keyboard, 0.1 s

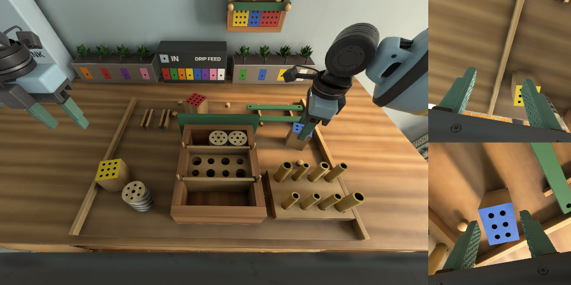R 245 354 316, 0 100 0, 36 -1 93, 51. L -319 270 258, 0 100 0, 100 0 -1, 58. Base. Head 0 53. Camera 436, 0 80 60, 100 0 0

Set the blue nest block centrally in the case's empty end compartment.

R> f5
